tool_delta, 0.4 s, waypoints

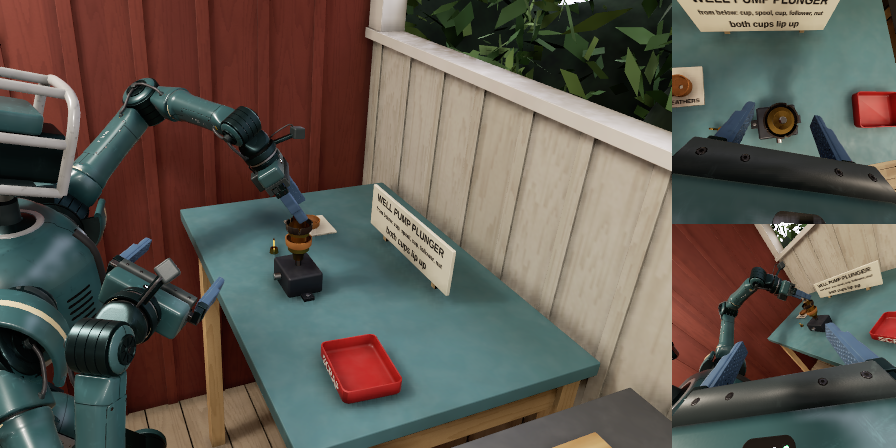R -202 475 761, 21 7 98, 90 38 -22, 110. L -48 558 1149, 56 83 6, 10 1 -99, 78. Base. Camera 748, 2 46 89, 100 -5 0

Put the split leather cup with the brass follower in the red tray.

L480501529500500500496
